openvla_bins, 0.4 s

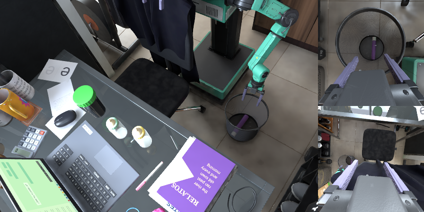R -25 -412 951, 3 64 77, -76 -49 43, 80. L 562 -29 1464, 2 70 72, -83 -39 40, 80. Camera 1697, -20 -45 -87

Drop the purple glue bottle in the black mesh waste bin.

128 128 128 128 128 128 255 120 111 97 128 128 128 255
